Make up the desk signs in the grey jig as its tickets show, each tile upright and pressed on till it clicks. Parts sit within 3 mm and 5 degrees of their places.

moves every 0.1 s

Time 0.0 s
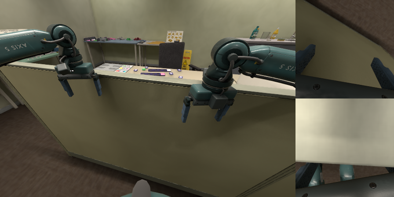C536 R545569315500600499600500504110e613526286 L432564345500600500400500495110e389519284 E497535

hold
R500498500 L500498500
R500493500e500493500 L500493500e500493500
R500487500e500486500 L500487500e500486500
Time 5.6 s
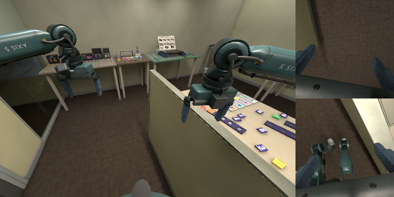C536 R545569315500600499600500504110e613526286 L432564345500600500400500495110e389519283 E497535

B529472542
B525477535
B519482528
B513488519
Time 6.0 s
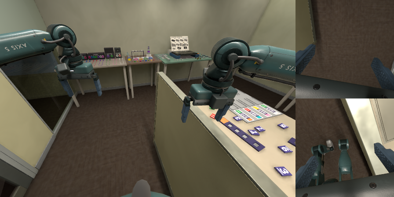C536 R545569315500600499600500504110e613526284 L432564345500600499400500495110e389519283 E497535

B506494509
B501499496
B499501482
B500500466
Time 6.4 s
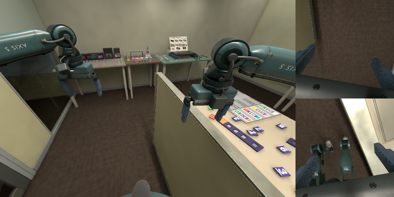C536 R545569315500600499600500504110e612526288 L432564345500600500400500495110e389520282 E497535

B500500452
B500500441
B500500434
B500499431
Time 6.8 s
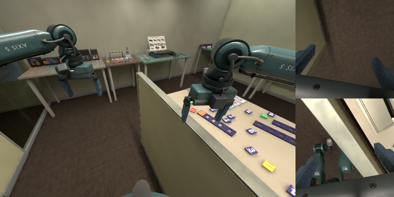C536 R545569315500600500600500504110e611526289 L432564345500600500400500495110e388520281 E497535

B500499431
B500500435
B500500443
B500500455
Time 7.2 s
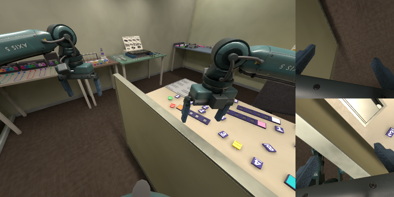C536 R545569315500600500600500504110e612526288 L432564345500600499400499495110e388519282 E497535

B500500469
B500500485
L499500500
hold
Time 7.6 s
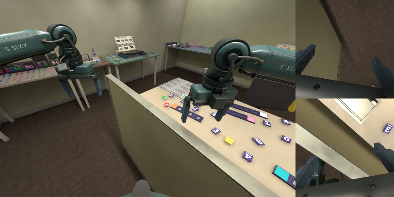C536 R545569315500600499600500504110e613526286 L432564345499600499400499495110e389519284 E497535

hold
hold
hold
E488502
E462508
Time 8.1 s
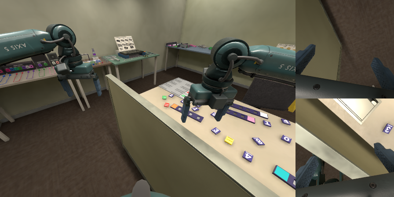C536 R545569315500600499600500505110e613526286 L432564345500600500400500495110e389519283 E497535

E428515
E398521
E380524
E379524
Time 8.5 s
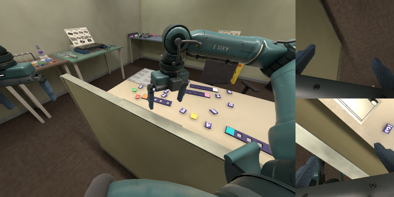C540 R509567327500600499591500541110e583524325 L393563312500600499409500458110e377518239 E475540

E396521
E428515
hold
hold
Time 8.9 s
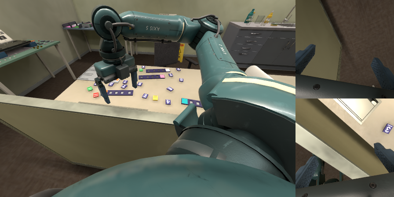C544 R473566325500600500570500572110e543523350 L370561269500600499430500428110e381516195 E454544

hold
hold
hold
hold
R500499500500500500460
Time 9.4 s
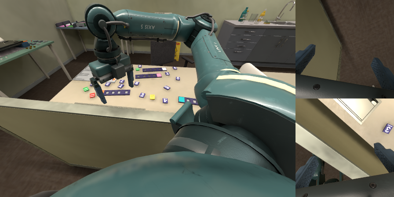C545 R472566324500600500569500573109e540523351 L370561267500600499432500427110e382516193 E453544

R500491501500500500460
R499483504500501500462
R495481518500506499500
R491484534500512499500
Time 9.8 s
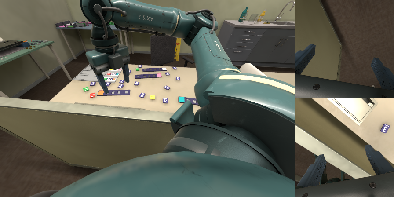C545 R471560327501600499571500570078e540521351 L370561267500600499432500427110e382516193 E453544

R489490545501516498500
R489495550501517498500
R490498549502518498500e492498500
R492500547502519498500e491495499
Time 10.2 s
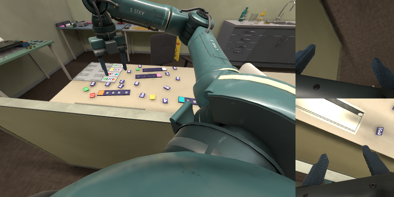C545 R466557350504600500588497547067e537521350 L370561267500600499432500427110e382516193 E453544

R494500543502519498500e491496499
R496500540502519498500e489500500
R499500536502519498500e490500500
R501501533503519498500
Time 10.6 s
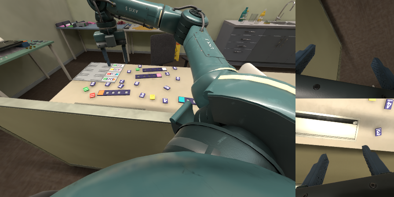C545 R465557367507600500598493520067e532520350 L370561267500600499432500427110e382516193 E453544

R503500530503519499500
R504500527503519499500
R507500523503519498500
R509500519503518498500
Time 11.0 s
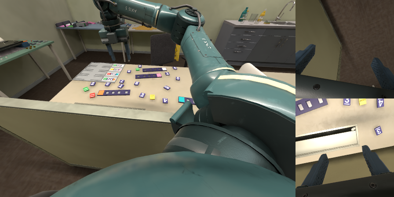C545 R467557378510599501599490491067e529519350 L370561267500600499432500427110e382516193 E453544

R511500516503518499500
R513500513503519499500
R515500510503519498500
R517500507503518498500
